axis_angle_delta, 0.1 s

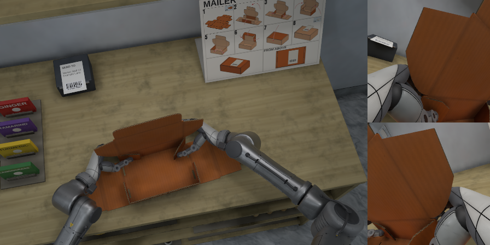R 649 -138 43, -11 87 -47, 99 15 5, 59, tips 12 8 134, 25 83 135, 6 83 135, -11 84 131. L 639 19 43, 10 -89 -45, -99 -4 -14, 2, tips 16 -34 133, 24 -53 135, 3 -51 135, -11 -51 129. Base. Camera 162 -68 1298, 40 -8 -91, -20 -98 0

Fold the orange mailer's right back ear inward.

right position: -0.3 -0.3 -0.1; rotation: 0.12 -0.94 0.31 3.3; thumb: 0.0 0.0 0.0; index: 0.0 0.0 0.0; middle: 0.0 0.0 0.0; ring: 0.0 0.0 0.0
left position: -0.1 -0.2 -1.1; rotation: 0.90 0.41 -0.15 0.7; gripper: 0.0; thumb: 0.3 -2.9 -1.1; index: -0.4 1.9 -0.8; middle: 0.2 1.0 -0.5; ring: 0.0 0.0 0.0
base: 0.0 0.0 0.0
